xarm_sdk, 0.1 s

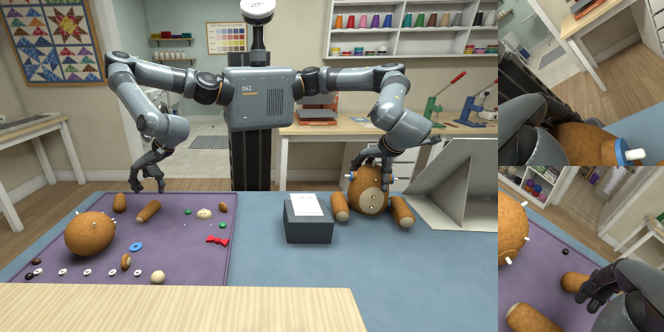R 348 -441 92, 0 0 -100, -41 -91 0, 60, tips 17 9 123, 27 85 125, 6 85 125, -13 40 66. L 508 245 112, -2 4 -100, 100 -3 -2, 95, tips 11 10 122, 28 -99 125, 6 -103 125, -17 -98 122. Base. Camera 1068 -289 469, -88 21 -42, 24 97 -2
right.set_servo_cartesian([348.2, -440.6, 91.9, 180.0, -0.2, -24.1])
right.set_gripper_position(529)
right.move_thumb(16.9, 8.7, 123.2)
right.move_index(27.0, 85.1, 124.5)
right.move_middle(5.6, 85.0, 124.8)
right.move_ring(-13.1, 40.1, 66.4)
left.set_servo_cartesian([507.6, 245.2, 111.8, -179.0, -2.5, 88.1])
left.set_gripper_position(839)
left.move_thumb(10.6, 10.4, 121.9)
left.move_index(28.3, -98.6, 125.3)
left.move_middle(5.6, -103.2, 124.8)
left.move_ring(-17.1, -97.7, 121.6)
base.move(0.0, 0.0, 0.0)

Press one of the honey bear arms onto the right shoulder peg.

right.set_servo_cartesian([347.7, -440.8, 92.1, 180.0, -0.3, -24.1])
right.set_gripper_position(530)
right.move_index(26.9, 85.0, 124.5)
right.move_middle(5.6, 84.3, 124.4)
right.move_ring(-13.2, 40.1, 66.4)
left.set_servo_cartesian([507.1, 245.3, 113.1, -179.2, -2.4, 88.1])
left.set_gripper_position(708)
left.move_thumb(16.2, -40.8, 122.9)
left.move_index(24.3, -61.8, 125.2)
left.move_middle(5.6, -85.2, 124.8)
left.move_ring(-14.2, -90.4, 122.0)
